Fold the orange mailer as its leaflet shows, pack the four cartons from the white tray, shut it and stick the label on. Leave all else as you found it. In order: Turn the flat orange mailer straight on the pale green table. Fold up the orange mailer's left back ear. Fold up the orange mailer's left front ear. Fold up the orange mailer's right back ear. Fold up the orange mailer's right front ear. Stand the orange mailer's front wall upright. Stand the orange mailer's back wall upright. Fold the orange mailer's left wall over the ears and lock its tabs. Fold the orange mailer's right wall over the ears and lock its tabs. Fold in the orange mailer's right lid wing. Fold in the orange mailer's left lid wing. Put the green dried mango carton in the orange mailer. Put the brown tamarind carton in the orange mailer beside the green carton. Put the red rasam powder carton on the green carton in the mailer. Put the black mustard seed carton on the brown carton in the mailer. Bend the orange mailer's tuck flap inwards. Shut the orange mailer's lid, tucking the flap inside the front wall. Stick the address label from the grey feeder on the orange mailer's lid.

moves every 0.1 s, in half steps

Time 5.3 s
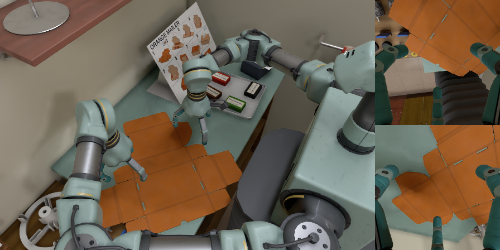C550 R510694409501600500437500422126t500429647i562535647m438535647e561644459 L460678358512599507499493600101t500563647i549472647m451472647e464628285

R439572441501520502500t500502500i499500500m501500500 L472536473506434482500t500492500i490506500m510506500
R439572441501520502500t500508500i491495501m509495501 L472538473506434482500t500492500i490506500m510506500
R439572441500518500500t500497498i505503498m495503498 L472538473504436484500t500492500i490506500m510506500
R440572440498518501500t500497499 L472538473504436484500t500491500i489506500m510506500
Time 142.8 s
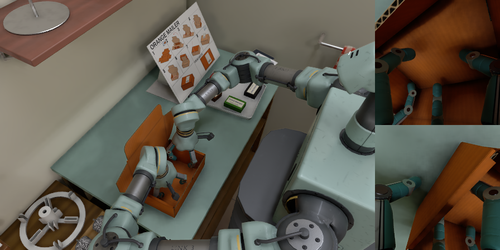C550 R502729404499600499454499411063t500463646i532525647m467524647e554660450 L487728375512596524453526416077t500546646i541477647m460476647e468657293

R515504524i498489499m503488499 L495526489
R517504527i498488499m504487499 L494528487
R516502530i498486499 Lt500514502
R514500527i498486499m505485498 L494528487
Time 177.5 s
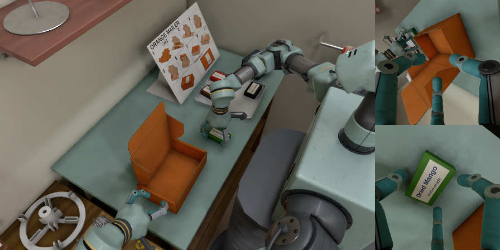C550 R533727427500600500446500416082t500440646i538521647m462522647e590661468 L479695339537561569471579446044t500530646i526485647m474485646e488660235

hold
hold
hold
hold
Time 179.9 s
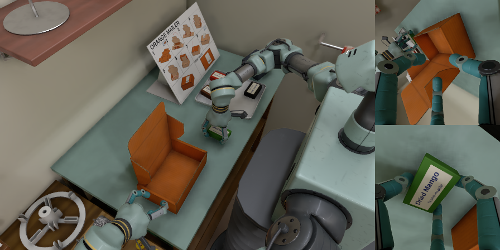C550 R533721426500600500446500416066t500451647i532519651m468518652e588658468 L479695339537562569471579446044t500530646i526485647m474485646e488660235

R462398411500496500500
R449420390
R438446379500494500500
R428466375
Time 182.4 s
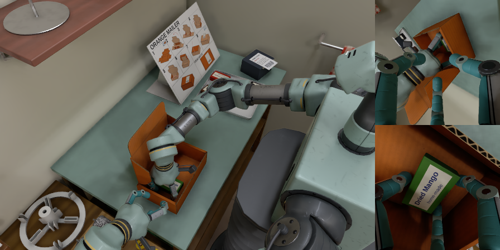C550 R486729371500600500453500412074t500445646i534520651m466519652e535666422 L479695339537561569471579446044t500530646i526485647m474485646e488660235

Rt500494500i502501500m494504500
Rt500497500m495503500
Rt500498501i499499500
Rt500500501m500500501
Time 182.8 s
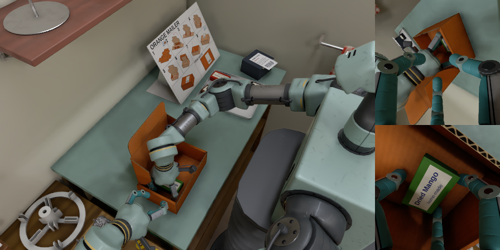C550 R486729371500600500453500412082t500439647i536521651m461522652e535666422 L479695339537561569471579446044t500530646i526485647m474485646e488660235

Ri499499500m503498501
hold
Ri499500500m505497500
Rm507495499
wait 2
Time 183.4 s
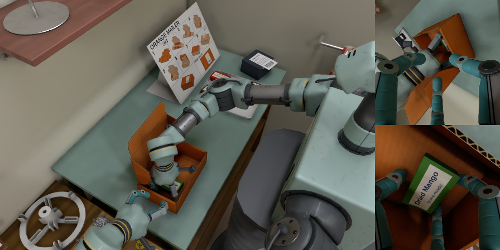C550 R486729371500600500453500412077t500440647i535521651m467518652e535666422 L479695339537561569471579446044t500530646i526485647m474485646e488660235

Rm502499499
Rm499501500
Rm496503500
Rm494505501
R503498501m494505501
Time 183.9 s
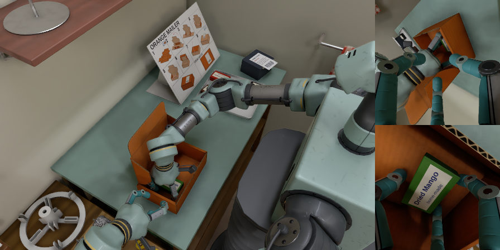C550 R486730371500600500453500412078t500440647i535521651m466519651e535666422 L479695339537561569471579446044t500530646i526485647m474485646e488660235

Rm494504501
hold
Rm496502500
Rm498500500
R503492501m501498500
R504452502m503496499
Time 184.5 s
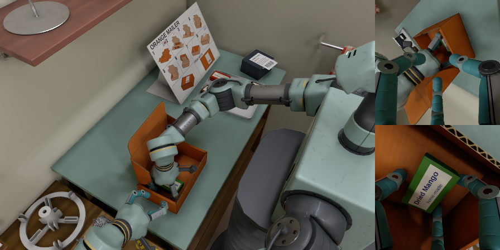C550 R486729371500600500453500412081t500440647i535521651m462521652e535666422 L479695339537561569471579446044t500530646i526485647m474485646e488660235

R507406503m504495499
R520374514500502500500i502501499m498501499
R538370528i503501499m498503499
R570400553500504500500m498503499
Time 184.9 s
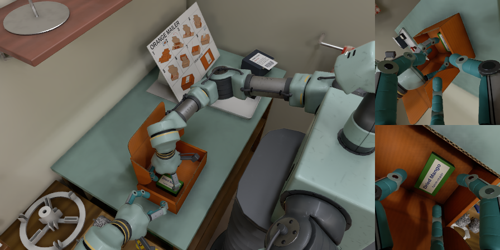C550 R489712373500600500453500412081t500440647i537521650m463521651e534656427 L479695339537561569471579446044t500530646i526485647m474485646e488660235

R597436574500506500500i503501499m498503499
R616466591500508500500i503502499m498502499
R625480597499508498500m498502499
R624488603501508497500i502501499m497502499
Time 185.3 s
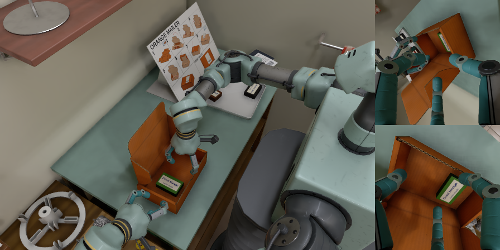C550 R505707387499600500449499414085t500440647i540523649m461523650e544653442 L479695339537561569471579446044t500530646i526485647m474485646e488660235

R619490608501508497500m498501499
R610494618502508499500i500500499
R599496627500508500500i499500499m500500499
R577500638500508500500
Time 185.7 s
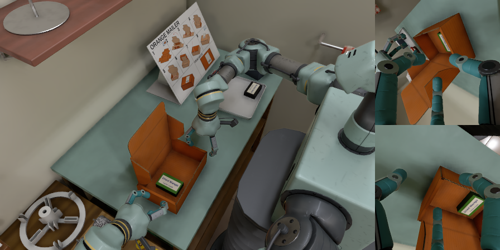C550 R521706404499600500446500416086t500440647i540523648m460523649e562652458 L479695339537561569471579446044t500530646i526485647m474485646e488660235

R557504648500510500500i498499499m501499499
R537506653m501499499
R521508658502508499500i498499499m502499499
R511510660502508499500m502499499
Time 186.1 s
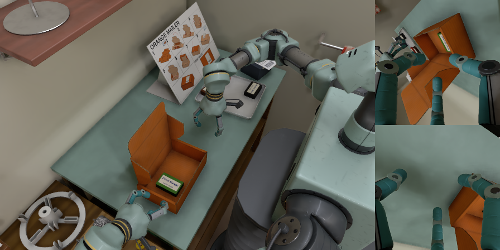C550 R527707427500600500442500418083t500440647i538522647m461522647e582650468 L479695339537561569471579446044t500530646i526485647m474485646e488660235

R506510660502510499500
R505510661500510500500
R506510660500508500500
R506510660500508500500
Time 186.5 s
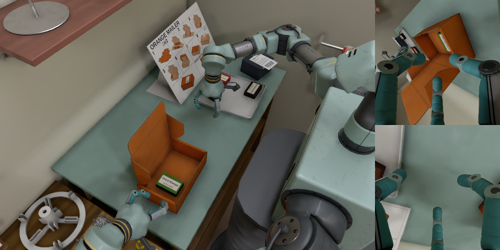C550 R527709452500600499439500421082t500440647i537522647m462522647e593647472 L479695339537561569471579446044t500530646i526485647m474485646e488660235

R506510660501508502500
R506510660501508502500
R505512658503508501500
R505528647503508501500
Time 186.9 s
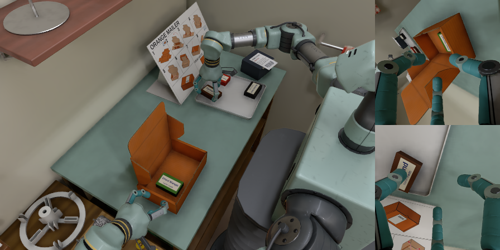C550 R527711476500600499435500424082t500440647i537522647m462522647e598646473 L479695339537562569471579446044t500530646i526485647m474485646e488660235

R506542625
R505540586
hold
hold
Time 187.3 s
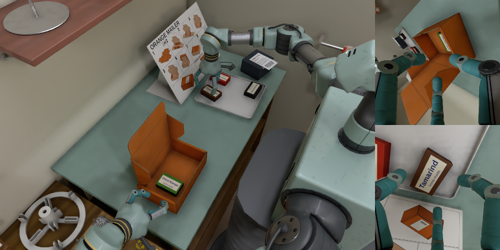C550 R528717489500600500434500425082t500440647i537522647m462522647e596648472 L479695339537562569471579446044t500530646i526485647m474485646e488660235

R502502503
R502498499500502500500
R502498499
hold
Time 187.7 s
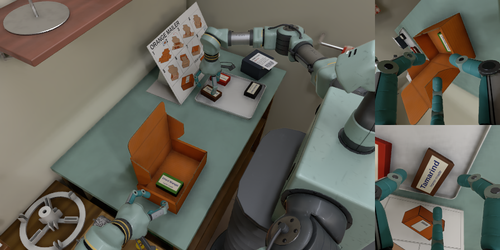C550 R528717490500600500433500426082t500440647i537522647m462522647e596648472 L479695339537562569471579446044t500530646i526485647m474485646e488660235

hold
R506528491500498500500
R509556485
R511572484
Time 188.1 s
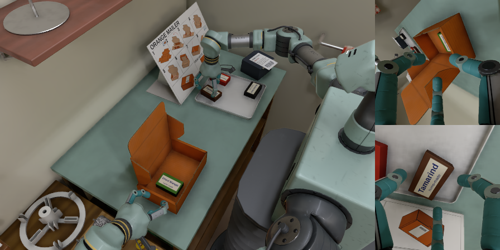C550 R529722489500600500434500425082t500440647i537522647m462522647e596649472 L479695339537562569471579446044t500530646i526485647m474485646e488660235

R508564490
R506542494
R503522498
hold
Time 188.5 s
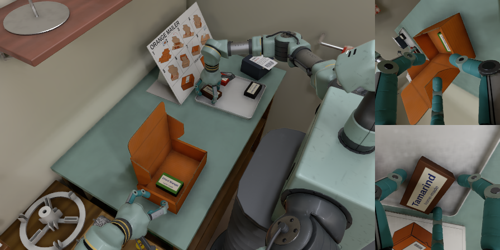C550 R529729488500600500434500425082t500440647i537522647m462522647e596654471 L479695339537562569471579446044t500530646i526485647m474485646e488660235

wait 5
R501496497
hold
hold
Rt500510500i497498501m503498501
hold
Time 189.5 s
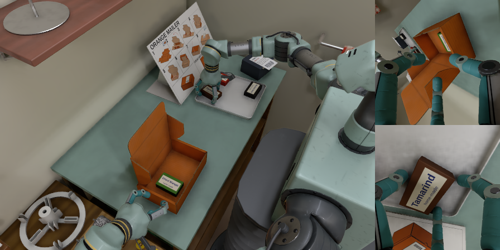C550 R529729488500600500434500425077t500444647i536521647m463521647e596654471 L479695339537562569471579446044t500530646i526485647m474485646e488660235

hold
Rt500507499i497498501m503499501
Rm503499501
Ri497498501m503499501
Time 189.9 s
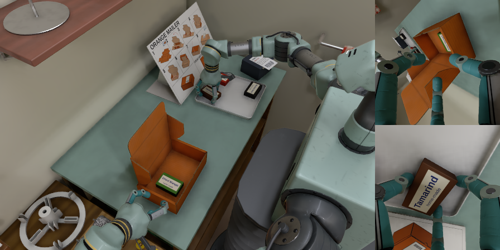C550 R529729488500600500434500425069t500451647i534520648m466520649e596654471 L479695339537562569471579446044t500530646i526485647m474485646e488660235

Rm502498501
Ri498498501m502497501
Ri498497501
Rt500503500m501496501
Ri498497501m501496501
Ri498497501
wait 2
R502452496
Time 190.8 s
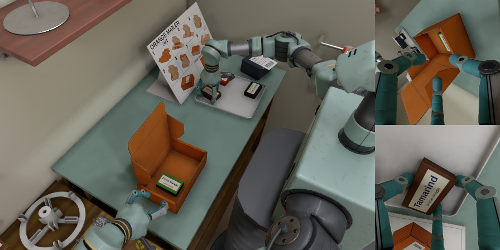C550 R529729488500600500434500425066t500451647i532519651m467518651e596654471 L479695339537562569471579446044t500530646i526485647m474485646e488660235

R502412487
R500394453501496502500
R499406414500494500500
R498434377500492500500
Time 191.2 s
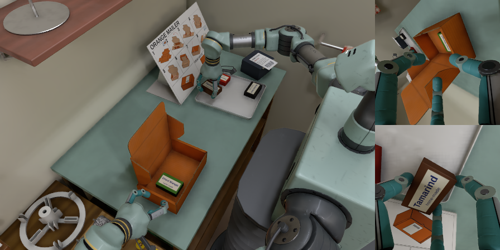C550 R529717483500600500435500424066t500451647i532519651m467518651e598648472 L479695339537562569471579446044t500530646i526485647m474485646e488660235

R497456357500492500500
R496470348500492500500
R497478345500490500500
R497480345499490498500
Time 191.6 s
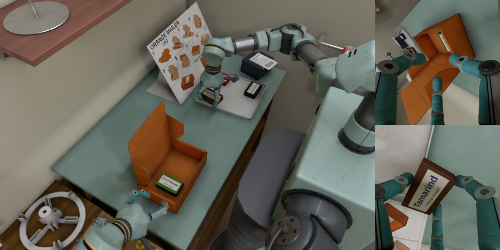C550 R528711461500600500438500421066t500451647i532519651m467518651e598647472 L479695339537562569471579446044t500530646i526485647m474485646e488660235

R499480344499490498500
R499480344500490500500
R497480342500490500500
R497480342498492501500
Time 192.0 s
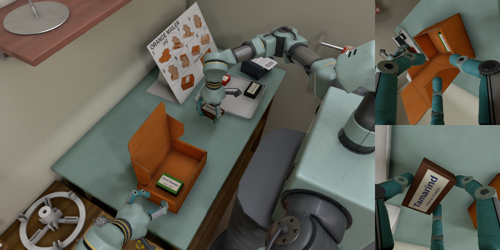C550 R527708438500600501442501418066t500451647i532519651m467518651e589649471 L479695339537562569471579446044t500530646i526485647m474485646e488660235

R494482344498492501500
R486484347498492501500
R472486351500490500500
R452490356499490498500
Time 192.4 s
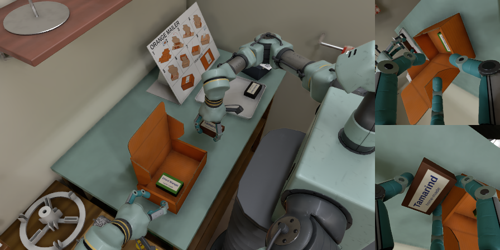C550 R525706414500600500446500416066t500451647i532519651m467518651e574652465 L479695339537562569471579446044t500530646i526485647m474485646e488660235

R434492365499490498500
R411498381500490500500
R393506401498490501500
R383524424498492501500
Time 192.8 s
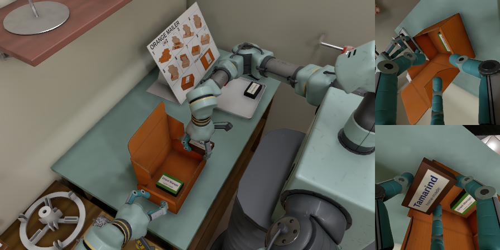C550 R513706395501600500451501413066t500451647i532519651m467518651e553653452 L479695339537561569471579446044t500530646i526485647m474485646e488660235

R387546445498494501500
R416580467
R452606483
R481612495501498502500
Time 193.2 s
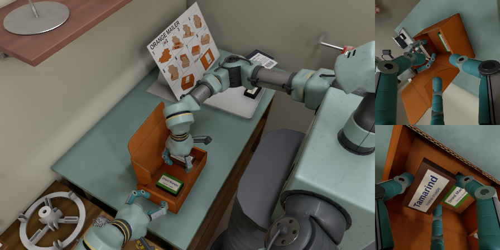C550 R497716388501600500453500412066t500451647i532519651m467518651e544658441 L479695339537561569471579446044t500530646i526485647m474485646e488660235

R497596499
R501562502
R503532501
R503512501
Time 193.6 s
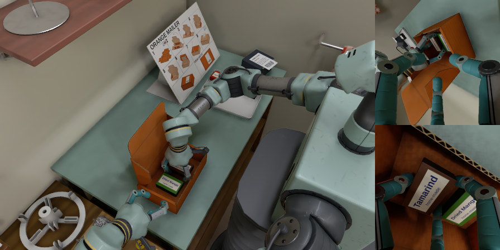C550 R497729388501600500453500412066t500451647i532519651m467518651e546666438 L479695339537561569471579446044t500530646i526485647m474485646e488660235

hold
hold
hold
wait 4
R504500502t500491499i505503500m495503500
